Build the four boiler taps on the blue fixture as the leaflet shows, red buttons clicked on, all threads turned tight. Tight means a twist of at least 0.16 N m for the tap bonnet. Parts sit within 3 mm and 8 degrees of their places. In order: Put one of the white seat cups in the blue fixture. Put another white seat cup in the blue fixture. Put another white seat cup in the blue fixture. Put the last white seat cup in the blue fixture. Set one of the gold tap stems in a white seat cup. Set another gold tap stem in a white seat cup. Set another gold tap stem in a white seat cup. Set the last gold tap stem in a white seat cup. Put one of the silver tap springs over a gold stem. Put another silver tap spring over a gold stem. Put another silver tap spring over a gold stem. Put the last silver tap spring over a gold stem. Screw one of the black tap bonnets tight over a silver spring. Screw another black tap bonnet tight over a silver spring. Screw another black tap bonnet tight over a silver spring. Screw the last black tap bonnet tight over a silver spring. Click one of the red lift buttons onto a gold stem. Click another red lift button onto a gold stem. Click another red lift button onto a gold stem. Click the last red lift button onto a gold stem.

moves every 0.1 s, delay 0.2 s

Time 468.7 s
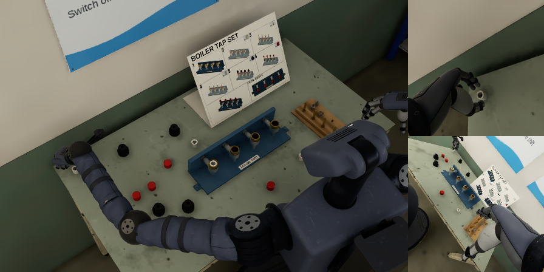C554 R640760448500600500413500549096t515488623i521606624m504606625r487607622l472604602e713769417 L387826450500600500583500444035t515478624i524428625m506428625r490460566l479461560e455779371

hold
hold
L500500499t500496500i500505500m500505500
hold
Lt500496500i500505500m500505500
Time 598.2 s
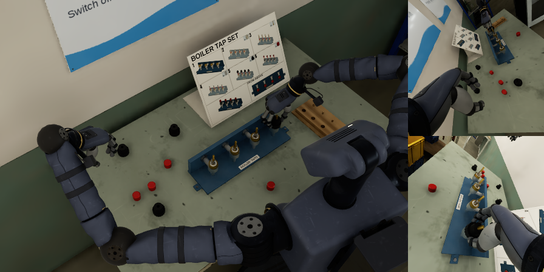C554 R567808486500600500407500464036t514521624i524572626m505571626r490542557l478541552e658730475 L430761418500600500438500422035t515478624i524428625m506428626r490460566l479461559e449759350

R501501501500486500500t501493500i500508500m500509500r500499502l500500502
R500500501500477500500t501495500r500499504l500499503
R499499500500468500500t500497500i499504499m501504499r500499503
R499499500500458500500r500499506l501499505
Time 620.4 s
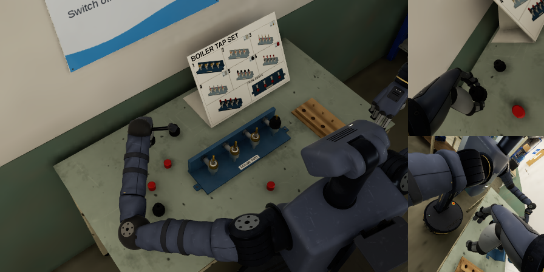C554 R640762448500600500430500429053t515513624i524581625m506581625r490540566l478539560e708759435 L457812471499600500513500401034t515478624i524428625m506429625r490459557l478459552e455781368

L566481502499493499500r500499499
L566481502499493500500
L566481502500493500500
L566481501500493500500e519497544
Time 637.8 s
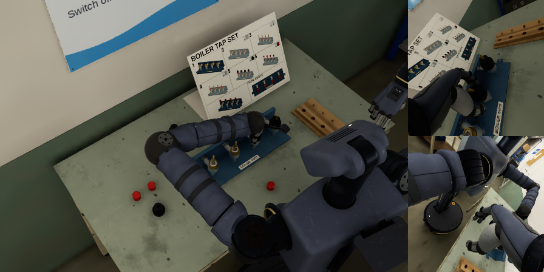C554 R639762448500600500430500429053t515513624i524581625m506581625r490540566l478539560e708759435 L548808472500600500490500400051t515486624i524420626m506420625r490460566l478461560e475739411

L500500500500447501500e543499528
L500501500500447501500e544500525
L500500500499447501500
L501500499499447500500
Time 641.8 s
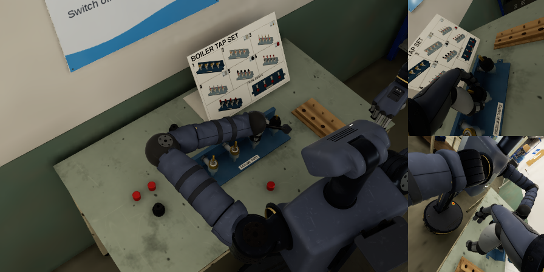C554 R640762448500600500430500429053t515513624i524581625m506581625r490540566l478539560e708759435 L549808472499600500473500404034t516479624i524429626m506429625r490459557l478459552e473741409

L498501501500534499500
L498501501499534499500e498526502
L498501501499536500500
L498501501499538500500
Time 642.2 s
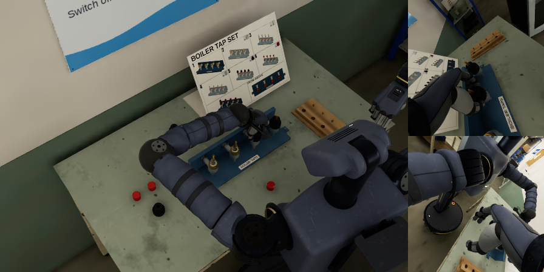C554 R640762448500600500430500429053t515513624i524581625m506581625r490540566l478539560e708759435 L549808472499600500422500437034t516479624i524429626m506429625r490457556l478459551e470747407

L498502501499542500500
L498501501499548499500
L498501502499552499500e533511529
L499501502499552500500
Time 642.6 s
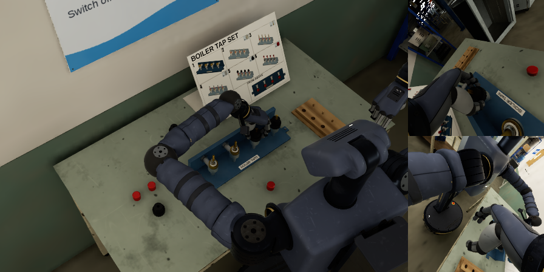C554 R640762448500600500430500429053t515513624i524581625m506581625r490540566l478539560e708759435 L549808471499600500402499482034t516478624i524429626m506428625r490457556l478459551e473755411

L500501502500552500500
L500501501499553500500e547498528
L500501501499553501500
L500501501499553501500
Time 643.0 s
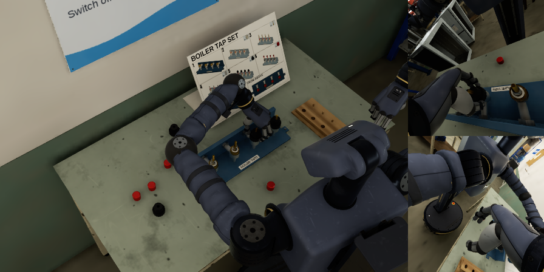C554 R640762448500600500430500429053t515513624i524581625m506581625r490540566l478539560e708759435 L548808472500600501416500555034t516478624i524429626m506428625r490457556l478459551e488759422

L501501501499546501500e540493516
L501501501500537501500
L501500500500524500500e517491506
hold
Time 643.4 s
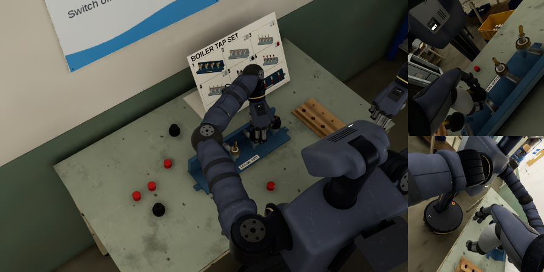C554 R640762448500600500430500429053t515513624i524581625m506581625r490540566l478539560e708759435 L548808472500600500476500597034t515478624i524429626m506428625r490457556l478459551e506757431

L501501500
L501501500500500501500
Lt500476493
L501500500500501500500t500488498i499506499m500506499
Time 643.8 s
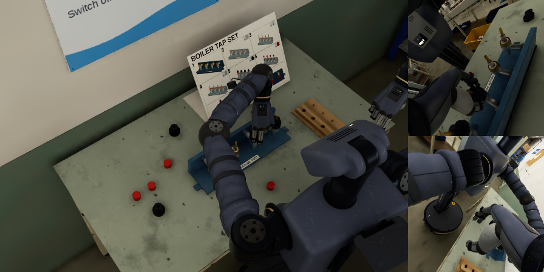C554 R640762448500600500430500429053t515513624i524581625m506581625r490540566l478539560e708759435 L548808472501600500496500600034t515478624i524429626m506428625r490457556l478459551e510755432

L501501500500503500500t500501500i500499500m500500501
L501501500500502500500t500502500i500498500m500498500
L501500500500499500500t500502500i500497500m500497500
L500500500500493500500t499503500i500496500m500496500
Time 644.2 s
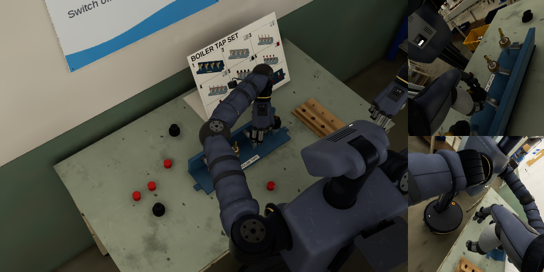C554 R640762448500600500430500429053t515513624i524581625m506581625r490540566l478539560e708759435 L548808472500600500499500600036t515479625i524429626m506428626r490457556l478459551e510754432

L500500500500489500500t499507500i500492500m500493500r500502502l500501502
L500500500500481500500t500506500i500494500m500495500r500501504l501503503e489500497
L499500500500472500500t500503500r500503505l501502505
L499500500500461500500m501500500r500501506l500501503
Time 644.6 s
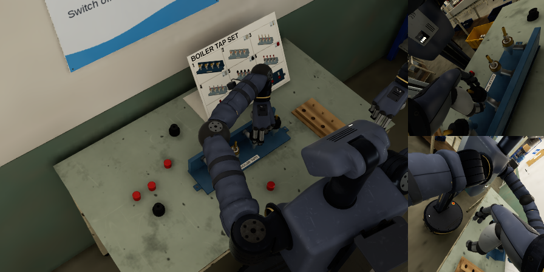C554 R640762448500600500430500429053t515513624i524581625m506581625r490540566l478539560e708759435 L548808472500600500491500600045t515483625i524424626m506423626r490457556l478459552e509755432

L499500500500452499500l500500502e460504484
L499500500501447499500r500500504l500500502
L499500499501446500500l501501502e450500471
L500500499500445499500r500500502l501500502
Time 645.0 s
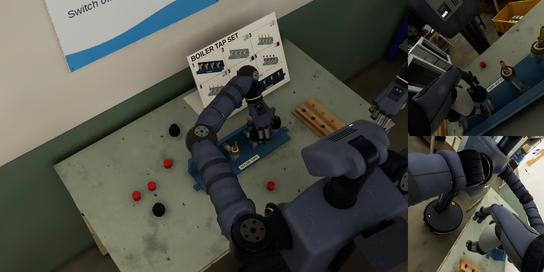C554 R640762448500600500430500429053t515513624i524581625m506581625r490540566l478539560e708759435 L548808472499600500433500574051t515487625i524420626m506420626r490460563l478461556e493756425

L500499500500445499500l501500502e457492468
L500500499501447499500r500500501
L500499499501451499500l500500501e474476475
L500499499501455499500e484463480
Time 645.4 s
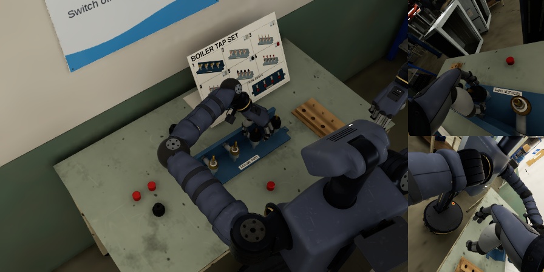C554 R640762448500600500430500429053t515513624i524581625m506581625r490540566l478539560e708759435 L548809472499600499400499503051t515487625i524420626m507421626r490460565l479461559e475753413

L500499500501461500500
L500500500501467500500
L500500500500469499500
L500500499500470499500e508474500
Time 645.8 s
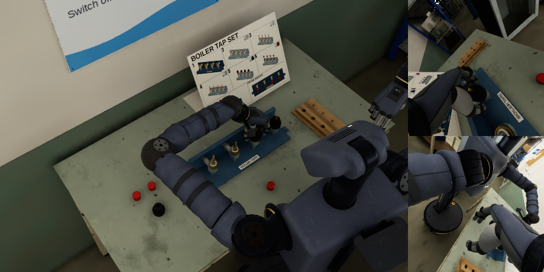C554 R640762448500600500430500429053t515513624i524581625m506581625r490540566l478539560e708759435 L548808472499600500414499449051t515487625i524420626m507421626r490460566l479461559e471742408

L500499499500471500500
L500499500500479500500
hold
hold
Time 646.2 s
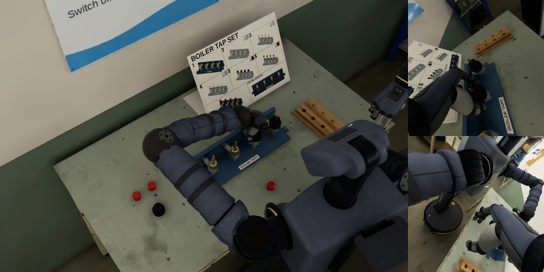C554 R640762448500600500430500429053t515513624i524581625m506581625r490540566l478539560e708759435 L548808472500600500444500417051t515487625i524420626m507421626r490460566l479461559e474731407

L500500500
L500500500500499500500t500498500i500502500m500502500
L500500500500497500500t500495500i500506500m500506500
L500500500500495500500t500495500
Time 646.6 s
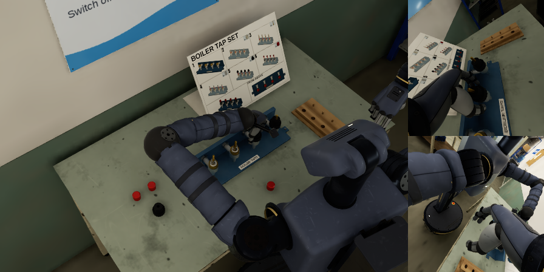C554 R640762448500600500430500429053t515513624i524581625m506581625r490540566l478539560e708759435 L548808472500600500450500413051t515487625i524420626m507421626r490460566l479461559e475730407

L500500500501494500500t500495500i500506500m500506500
L500500500500495500500t500496500i500507500m500506500
L500500499500498500500t500496500i500507500m500506500
L500500499500502500500t500494499i499504499m500503499
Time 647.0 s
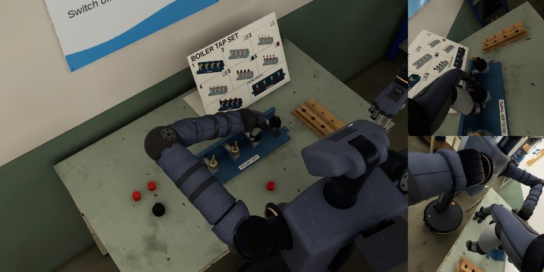C554 R640762448500600500430500429053t515513624i524581625m506581625r490540566l478539560e708759435 L548808472500600500456500410040t515482625i524426626m507427626r490460566l479461559e475731408

L500500499500508500500t501484497i499508498m499507497r500500498l500499498
L499501499499515500500t502475493i498512496m499511495r500500497l501500497
L500500499500521500500t502474493i499513496m499512495l501499497
L500500499500526500500t502474493i499516496m500514495r500500497l501499497
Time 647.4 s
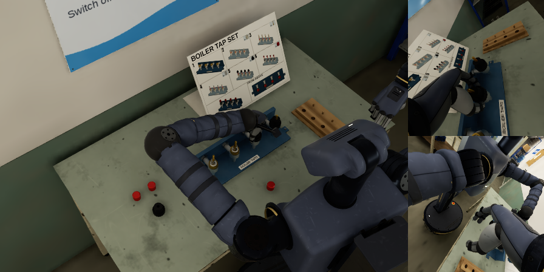C554 R640762448500600500430500429053t515513624i524581625m506581625r490540566l478539560e708759435 L548808472500600500453500411037t515480625i524428626m506428626r490460566l479461559e475731408

L500499500500529500500t502475493r500500497e490528499
L500500499500532500500m500514496l500500498e489545501
L500500499500535500500r500500497l500500498
L500500499500539500500
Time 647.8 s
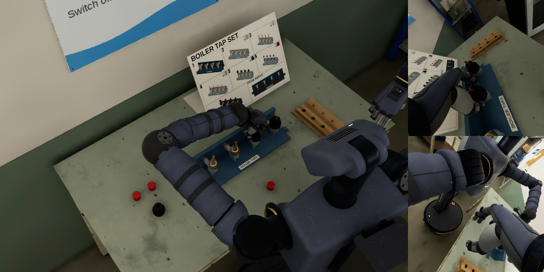C554 R640762448500600500430500429053t515513624i524581625m506581625r490540566l478539560e708759435 L548808472500600500426499433035t515479624i524429625m506429625r490460562l479460555e472736407

L500500499500545500500r500499497l500499498
L500500499500551500500e525522525
L499500499500554500500
L499500499500555500500i497515496r500499498l500499499
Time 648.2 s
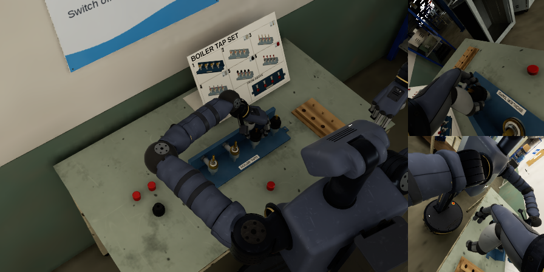C554 R640762448500600500430500429053t515513624i524581625m506581625r490540566l478539560e708759435 L548808472500600500401500484035t515479624i525429626m506429625r490460559l479460553e474753411

L499500499500555500500e545501530
L499500499500555501500
L499500499500555501500r499499499
L499500499500553501500e544493519
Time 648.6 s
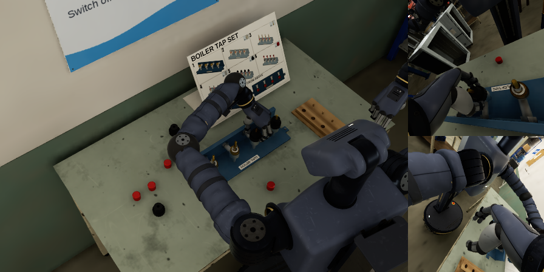C554 R640762448500600500430500429053t515513624i524581625m506581625r490540566l478539560e708759435 L549809472501600500420501559035t515479624i524428626m506429626r490458557l478459551e490757424

L498499500500544501500
L498499500500532501500
L498499500500517501500
L498499500500506501500
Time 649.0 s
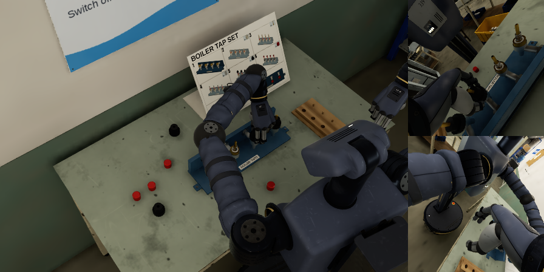C554 R640762448500600500430500429053t515513624i524581625m506581625r490540566l478539560e708759435 L549809472501600500487500599035t515479624i523428625m506429626r490458556l478458551e509755432

hold
hold
L498499500500501500500t501487498i500508499m500507498
L498500500500503500500t500501500i500501500m500501500
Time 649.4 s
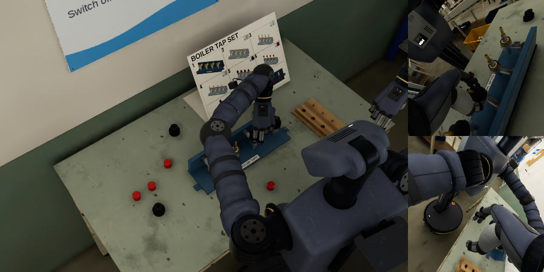C554 R640762448500600500430500429053t515513624i524581625m506581625r490540566l478539560e708759435 L549809472500600500497500600035t515479624i523429625m506429626r490458556l478458551e511754432

L498500500500500500500t500502500i500498500m500499500
L499500500500496500500t500502500i500497500m500497500
L499500500500491500500t501503500i500496500m500496500
L499500500501486500500t501506500i500493500m500492500r500501502l500501501
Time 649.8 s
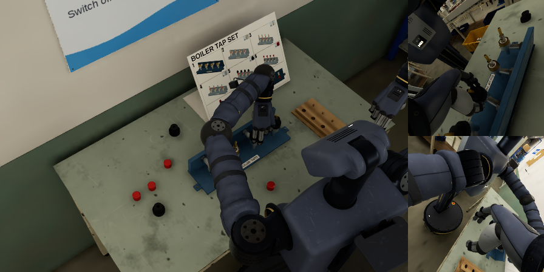C554 R640762448500600500430500429053t515513624i524581625m506581625r490540566l478539560e708759435 L549808472500600500499500600038t514481624i523427626m506428626r490458556l478458551e511754432

L500500500501477500500t501505500i500495500r501503503l500502504
L500500500500468500500t500503500m501496500r500502506l500501503e478502493
L500500500500458499500m501499499r500501504l501501506
L499500500501450499500r500500503l501501504e455503480
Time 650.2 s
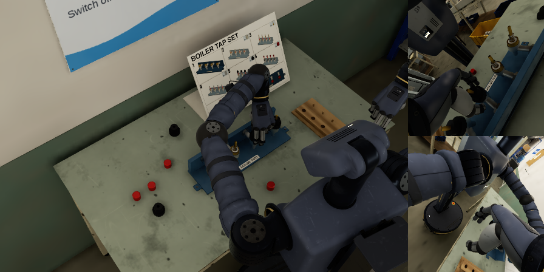C554 R640762448500600500430500429053t515513624i524581625m506581625r490540566l478539560e708759435 L548808472500600500478500598050t515486624i523421626m506421626r490459558l478459552e507756431

L499500499501446499500r500500502l501501504
L499500499500446499500r500500502e452500471
L500500499500446499500r500500502
L500499500500446499500r500500502l500500501e461491470
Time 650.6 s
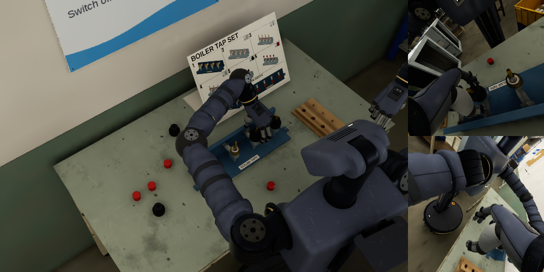C554 R640762448500600500430500429053t515513624i524581625m506581625r490540566l478539560e708759435 L548809472499600501421499561051t515487624i523421626m507420625r490460562l479461558e490757424

L501499500501449499500t500499500r500500502
L500499499501452499500e477469476
L500499499501457499500
L500499500501463500500
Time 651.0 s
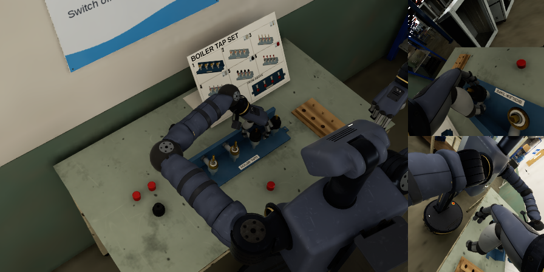C554 R640762448500600500430500429053t515513624i524581625m506581625r490540566l478539560e708759435 L548809472499600500401499488051t515487625i523421626m507420625r490460565l479461559e474753412

L501500500501467500500
L501500499500469499500e509462498
L500499499500470499500
L500499499500475500500
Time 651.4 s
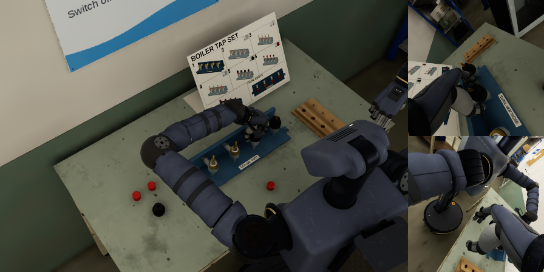C554 R640762448500600500430500429053t515513624i524581625m506581625r490540566l478539560e708759435 L548809472499600500423499437051t515486625i523421626m507420625r490460566l479461560e472738407

L501500500500487500500
L500500501500496500500
hold
hold
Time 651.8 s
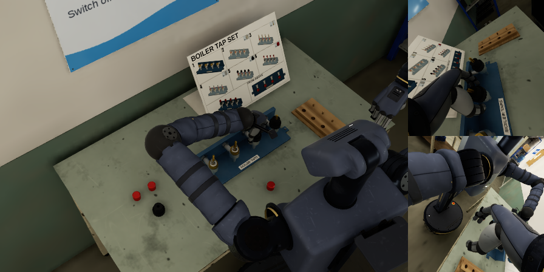C554 R640762448500600500430500429053t515513624i524581625m506581625r490540566l478539560e708759435 L548809472500600500447500415051t515486625i523421626m507420625r490460566l479461560e475729408

L500500499500497500500t500495500i500505500m500505500
L500500499500494500500
L500500500500494500500t500495500i500506500m500505500
L500500501500495500500t500496500i500506500m500505500
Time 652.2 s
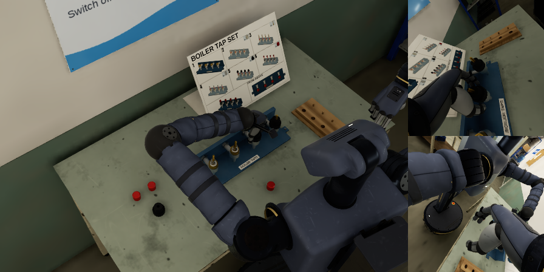C554 R640762448500600500430500429053t515513624i524581625m506581625r490540566l478539560e708759435 L548809472500600500449500414049t515485625i523421626m507420625r490460566l479461560e476729408

L500500500500499500500t500496500i500506500m500505500
L500500499500504500500t500501500i500502500
L499500499500510500500t500499499i500503499m499500500
L500500499500516500500t501489498i499508498m500504499r500499499l500500499
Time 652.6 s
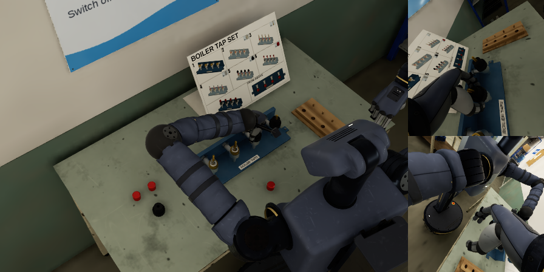C554 R640762448500600500430500429053t515513624i524581625m506581625r490540566l478539560e708759435 L548808472500600500455500411038t515481625i524427626m506427625r490460566l479461560e476729408

L500500499500523500500t502479495i499513497m500509497r500500497l501500497
L500500499500527500500t502474493i498516496m500512496e489525498
L500500500500530500500r500500497e485546499
L500500499500535500500i498516496m500512496r500500497l501500497e489558502
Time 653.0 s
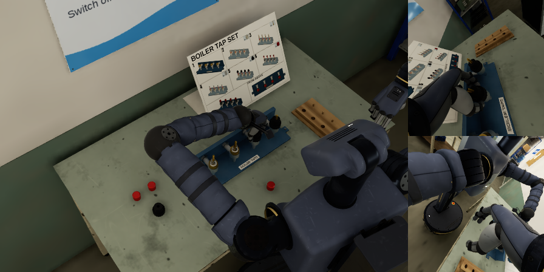C554 R640762448500600500430500429053t515513624i524581625m506581625r490540566l478539560e708759435 L548809472500600500436500423036t515479624i524428626m506428625r490460564l479461559e475730407

L500500499500539500500t503475493
L500500499500542500500r500500497
L500500499500545500500r500499497l500500498
L500500499500546500500
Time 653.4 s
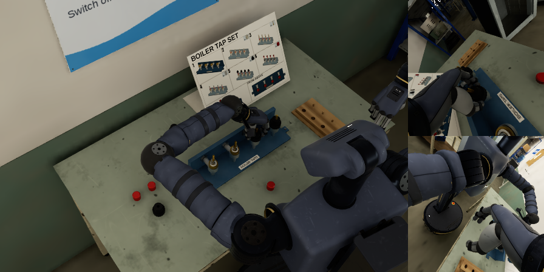C554 R640762448500600500430500429053t515513624i524581625m506581625r490540566l478539560e708759435 L548809472499600500405499470034t514478624i524428626m506429625r490460560l479461555e473753410

L499500499500546500500
L499499499500546500500t504475493r499499498l500499498e534503525
L499499499500546500500
L499500499500546500500e540493524
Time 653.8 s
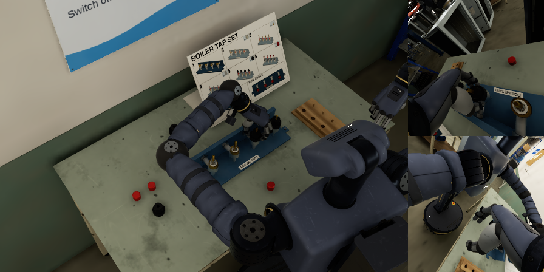C554 R640762448500600500430500429053t515513624i524581625m506581625r490540566l478539560e708759435 L549809472500600500404500528034t514478624i524428626m506429625r490459558l479461553e481759418

L499500499500546501500r500498499l500499499
L498499499500544501500e539490519
L498499499500541501500
L497499499500537501500t496475493i499517496m500509497l500499500
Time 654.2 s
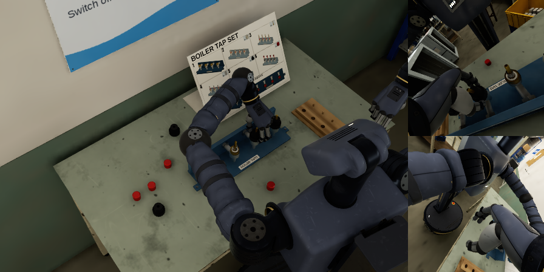C554 R640762448500600500430500429053t515513624i524581625m506581625r490540566l478539560e708759435 L549809472501600500442500582034t518479624i523428626m506430625r490458556l478460551e498757428

L497499499500532501500
L496499499500526501500t489476493e516490505
L497500500500520501500t486476493e512489503
L499500501500512501500
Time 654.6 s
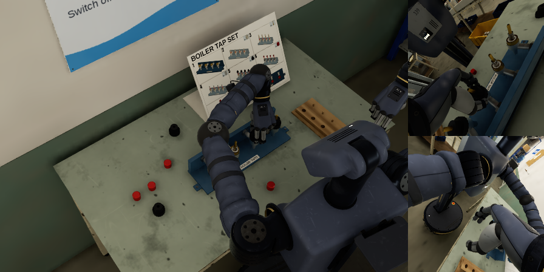C554 R640762448500600500430500429053t515513624i524581625m506581625r490540566l478539560e708759435 L549809472501600500496500600033t526478624i523428626m505431625r490457556l478458551e511754432

Lt484476493i499513497m502510497
hold
Lt483477493m501512496
Lt490482495i499510498m501510497
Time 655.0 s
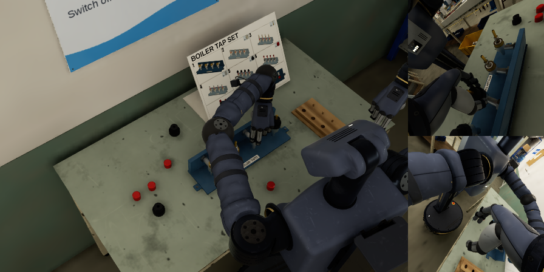C554 R640762448500600500430500429053t515513624i524581625m506581625r490540566l478539560e708759435 L548809472500600499509501600032t524477624i524431625m505429625r490457556l478458551e512753433

L504500500501494499500t496493499i499503499m500504499
L504500500501486499500t502501500i499498500m500499500
L504500500501484499500t502502500i499497500m500499500e492499498
L503500500500486500500t502503500i500496500m500498500
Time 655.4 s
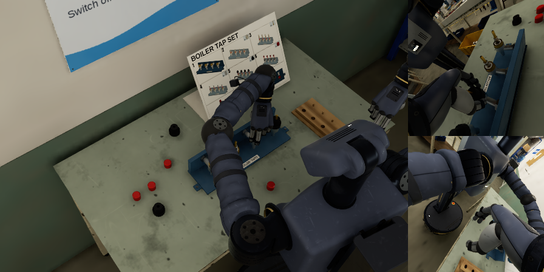C554 R639762448500600500430500429053t515513624i524581625m506581625r490540566l478539560e708759435 L547809472500600500502500600033t522477624i525431626m506427625r490457556l478458551e511753432

L502500500500491500500t501504500i500496500m500497500
Lt496509500i500490500m500492500r500500503l500500502
Lt494508500m500494500r500501504l501502505
L499498500t493505500i499495500r500502507l500501503
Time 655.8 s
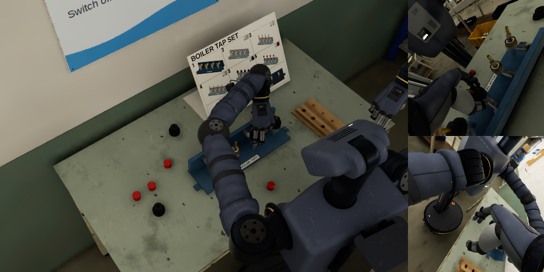C554 R640762448500600500430500429053t515513624i524581625m506581625r490540566l478539560e708759435 L548809472500600500487500599039t524480624i524426626m506425626r490457556l478458551e509753432

L499490500l501502505
L498479500500498500500t497500500m501500500r500500503l501501504
L493472502500493500500r500500502
L486471504500487500500r500500502l500500502
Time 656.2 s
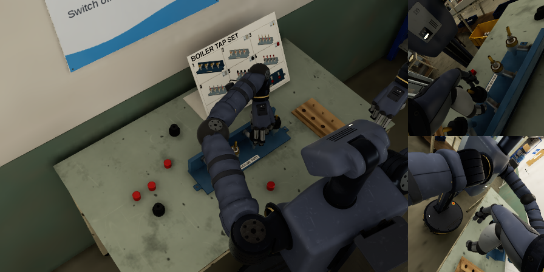C554 R640762448500600500430500429053t515513624i524581625m506581625r490540566l478539560e708759435 L548807472500600500486500599053t517487624i524419626m506419626r490459562l478460555e509752432

L476479506500477500500e478489491
L467490509500469500500l500500501e471494488
L460501511500462500500r500501501e464502484
L456509512500458500500e460509480
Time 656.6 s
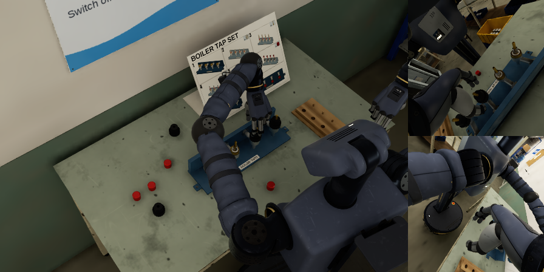C554 R640762448500600500430500429053t515513624i524581625m506581625r490540566l478539560e708759435 L543796474500600500467500594053t516487624i523419626m507419626r490459565l478461559e503747430

L454513513500456500500e460508477
L454514513501456500500e461507475
L454514512501456500500e462508473
L454513512501456500500e465506472
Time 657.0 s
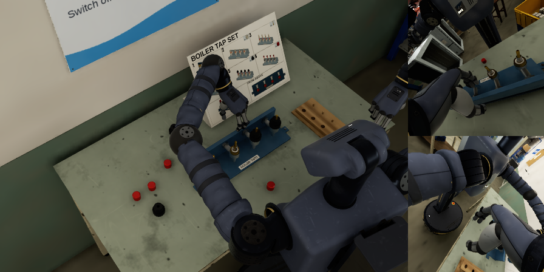C554 R640762448500600500430500429053t515513624i524581625m506581625r490540566l478539560e708759435 L525799479500600500419500559053t516487624i523419626m507419626r490460566l479461560e487749422

L454512513501456500500e469504472
L454513513501455500500e471505470
L455514513501455500500e475503472
L455514512501456500500e478502474
